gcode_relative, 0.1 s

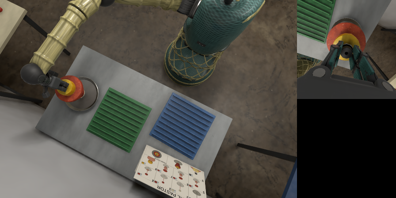R 894 -540 302, 0 0 -100, 17 -99 0, 30. Base. Camera 815 -28 1229, -11 -8 -99, -51 86 -1

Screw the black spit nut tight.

G91 G1 X0.0 Y0.0 Z0.0 A0.0 B0.0 C-11.2 S20.8
